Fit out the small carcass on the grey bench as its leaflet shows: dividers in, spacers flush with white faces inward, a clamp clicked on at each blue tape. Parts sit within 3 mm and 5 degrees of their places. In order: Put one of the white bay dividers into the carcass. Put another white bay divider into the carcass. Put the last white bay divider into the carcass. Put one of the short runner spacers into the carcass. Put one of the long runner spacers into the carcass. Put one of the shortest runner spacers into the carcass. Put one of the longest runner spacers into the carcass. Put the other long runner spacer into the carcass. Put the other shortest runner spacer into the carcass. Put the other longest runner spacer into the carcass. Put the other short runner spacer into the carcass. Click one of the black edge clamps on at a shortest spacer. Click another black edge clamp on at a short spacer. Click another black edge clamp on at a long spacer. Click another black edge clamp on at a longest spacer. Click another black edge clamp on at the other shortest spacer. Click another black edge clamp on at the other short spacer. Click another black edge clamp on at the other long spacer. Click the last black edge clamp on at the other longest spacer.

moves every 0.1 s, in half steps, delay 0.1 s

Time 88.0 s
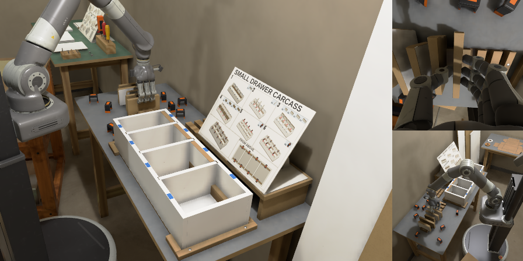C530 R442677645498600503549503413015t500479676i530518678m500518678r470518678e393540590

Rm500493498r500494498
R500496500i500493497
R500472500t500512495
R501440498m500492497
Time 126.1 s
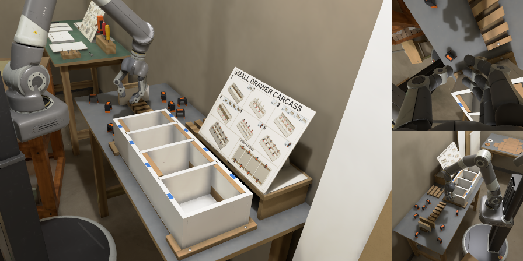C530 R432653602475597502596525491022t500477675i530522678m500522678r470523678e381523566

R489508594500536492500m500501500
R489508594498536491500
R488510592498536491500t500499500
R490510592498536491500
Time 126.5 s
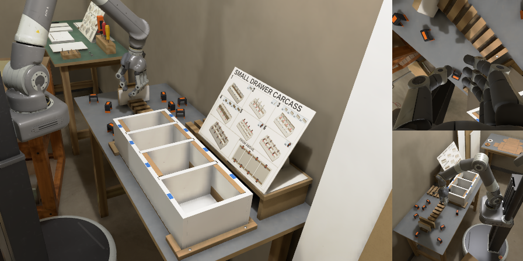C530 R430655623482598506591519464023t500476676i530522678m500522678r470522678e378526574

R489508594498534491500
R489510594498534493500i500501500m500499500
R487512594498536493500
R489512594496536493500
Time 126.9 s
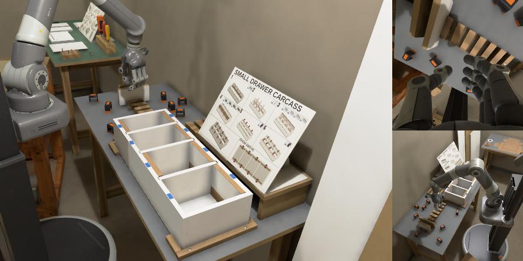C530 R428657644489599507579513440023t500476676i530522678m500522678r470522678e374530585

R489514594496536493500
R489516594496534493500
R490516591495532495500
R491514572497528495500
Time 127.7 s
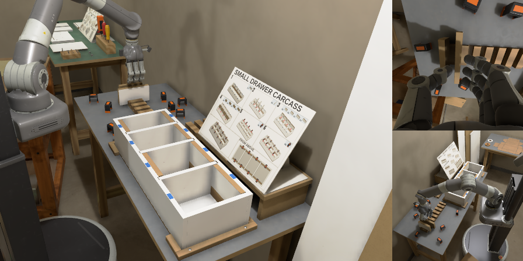C530 R424662675498600503550503413023t500476676i530522678m500522678r470522678e367547608

R500500500500500500500
hold
hold
hold
R500518500
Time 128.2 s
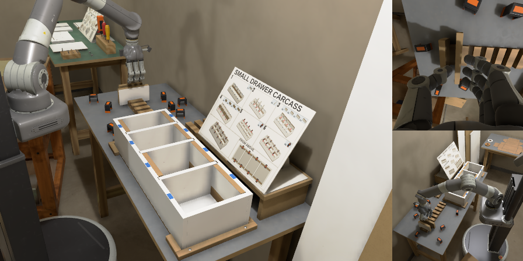C530 R424663675498600503550503413023t500476676i530522678m500522678r470522678e367547608

R499536502
R499544502
R500542500
R501538498
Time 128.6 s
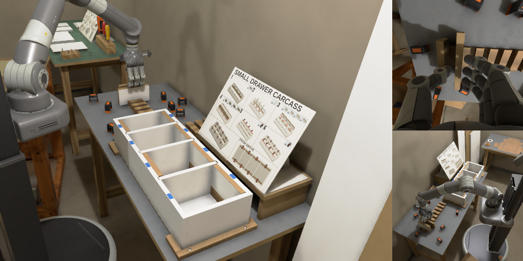C530 R424670675498600503550503413023t500476676i530522678m500522678r470522678e367550611

R502532499t500504500i500496500m500496500r500496500
R500520500t500505500i500495500m500495500r500495500
R498508499t500505500
R500502500t500505500i500495500m500495500r500495500
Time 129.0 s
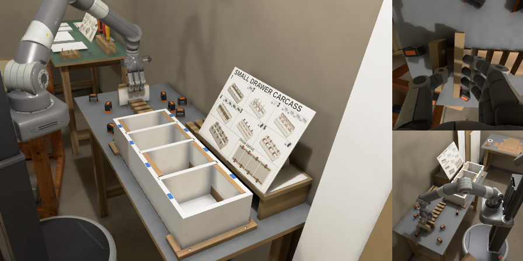C530 R424676675498600503550503413017t500479676i530519678m500519678r470519678e368553613

Rt500499500i500499500m500501500r500499500
R500502500t500505498i500498499m500498499r500498499
Rt500510496i500496498m500496498r500496498
Rt500513495i500494498m500493498r500494498
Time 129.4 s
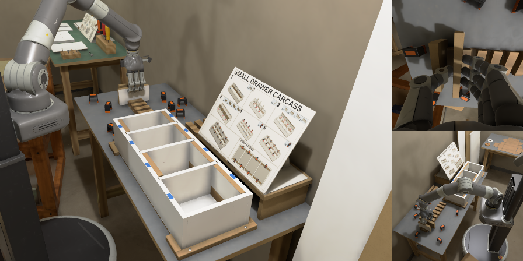C530 R424676675498600503550504413015t500479676i530518678m500518678r470518678e368553613

hold
R500496500m500493498
R500472500r500494498
R501442498
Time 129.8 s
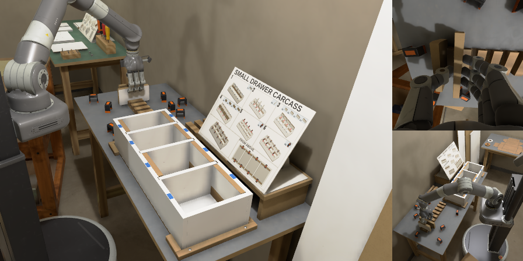C530 R424676675498600503550503413013t500481676i530518678m500517678r470518678e368553613

R502412492
R507398483500498500500
R512402464500492500500
R517414443499488502500
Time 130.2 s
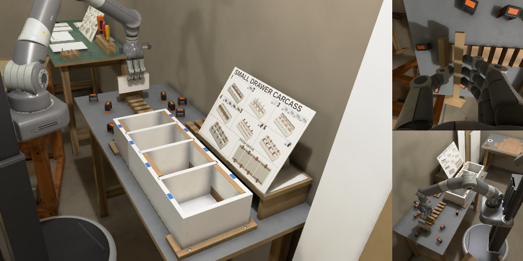C530 R425656672499600504551504414013t500481675i530518678m500517678r470518678e366545606

R525432422498484501500
R531450409498482499500
R532466403498480499500
R533474399498478501500
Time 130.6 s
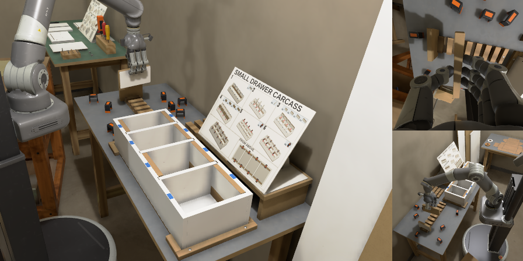C530 R431643655498600504561504421013t500481675i530518678m500517678r470518678e367533592

R534480397498480501500
R534484397498480499500
R532486395498478499500
R532486397498478499500
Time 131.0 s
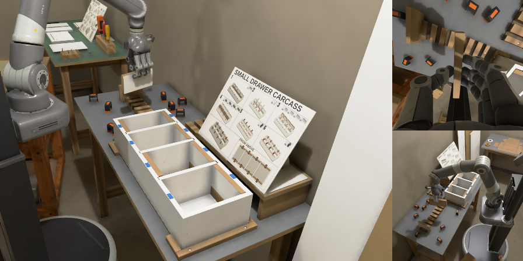C530 R438639632498600503574503432013t500481675i530518678m500517678r470518678e369525578

R534488397498480499500
R534490397499480502500
R534492397499480502500
R534494397498480499500
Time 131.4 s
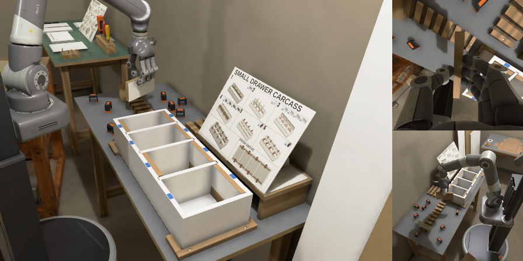C530 R445637609497600503584504445013t500481675i530518678m500517678r470518678e371521565

R532496397498478499500
R532496397498478499500
R534496397498480499500
R532500397498480499500
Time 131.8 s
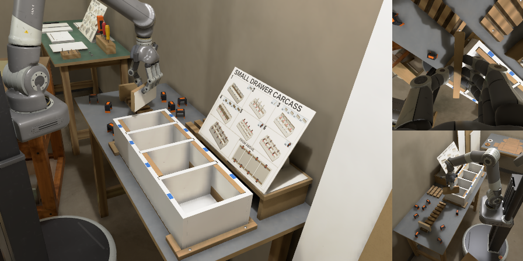C530 R453636586498600502592503460013t500481675i530518678m500517678r470518678e372519556

R531500399498480499500
R533498399498480499500
R534500397500480500500
R534500397500480500500
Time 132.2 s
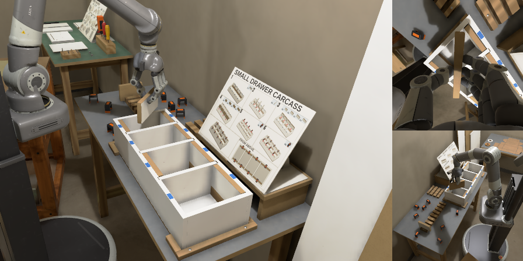C530 R460636563497600501597503475013t500481675i530518678m500517678r470518678e375519553

R532500397498478499500e529506506
R532500397498478499500
R533500399498480499500
R532500397498480499500
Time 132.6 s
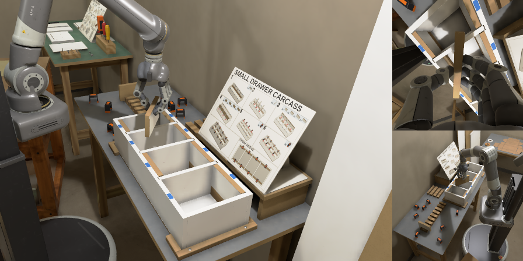C530 R467636539497600501600503491013t500481675i530518678m500517678r470518678e382520553

R532498397499480498500
R534498397501480498500
R534500397500478500500
R534500397498478499500
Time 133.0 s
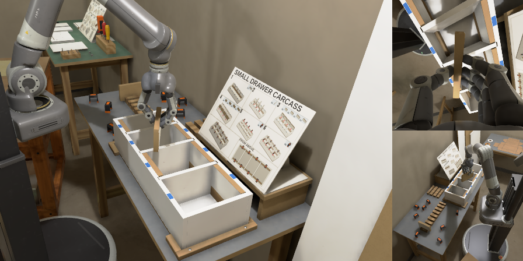C530 R474636519497600501600503505013t500481675i530518678m500517678r470518678e393524551

R531500399499480498500
R531500399499480498500
R532500397498478499500
R534500397500478500500
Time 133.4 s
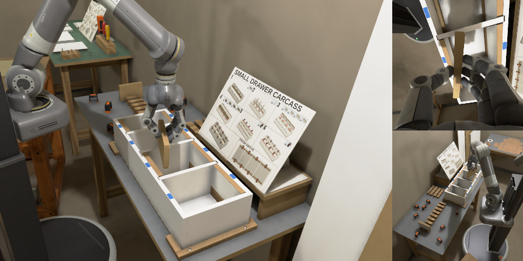C530 R482637493497600500597503524013t500481675i530518678m500517678r470518678e406529544

R532502397501480498500
R530504396499480498500
R531506399499480498500
R532508405499480498500
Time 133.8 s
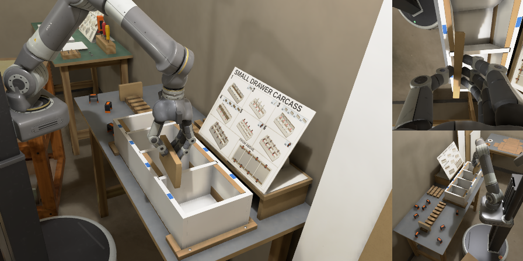C530 R489638470497600500592503540013t500481675i530518678m500517678r470518678e418538532

R525508422499484498500
R515504444499490498500
R507500473499494498500
R505498491
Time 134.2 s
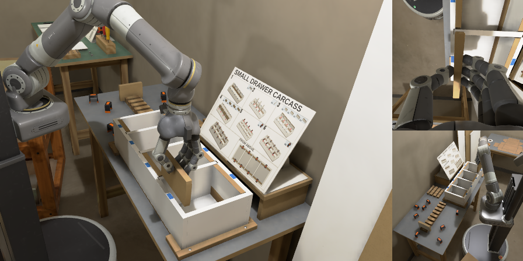C530 R494639454497600500587502549013t500481675i530518678m500517678r470518678e425546520

hold
R500498500
hold
hold
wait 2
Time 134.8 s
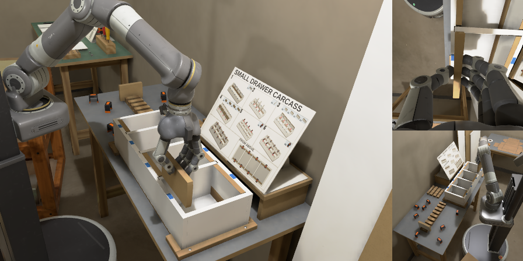C530 R494639454498600499587502550013t500481675i530518678m500517678r470518678e425547520

hold
R498498499
Rt500510496i500493497
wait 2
R498512499502500501500t500509497i500495498e510510501
R499522498503500503500t500508497m500494498r500495498
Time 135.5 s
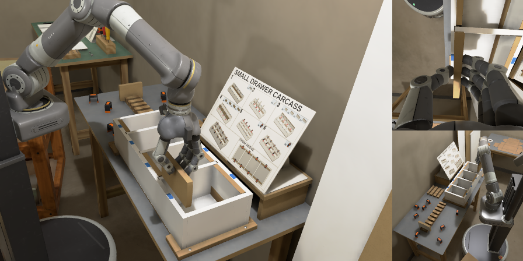C530 R494640454498600499587502550013t500481675i530517678m500517678r470518678e425547520

R501522498503500503500t500507498i500496499m500495498
R501514496t500506498
R501508498r500496498
R502506499m500496498r500496499
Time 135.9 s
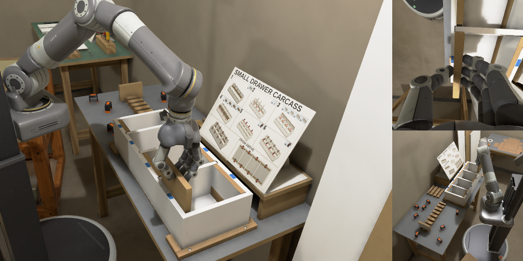C530 R494644453497600501587502550014t500480676i530518678m500517678r470517678e427550519

R499514502497500497500t500506498r500497499
R495522503
R493534502496500499500i500497499
R496546499
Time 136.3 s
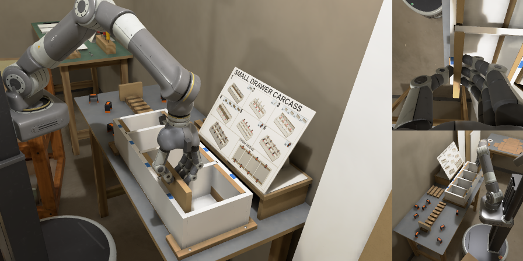C530 R494647453498600500587502550014t500480676i530517678m500518678r470518678e428550519

R496550499m500496499
R497542497
R496532499499500502500
R496522499499500504500
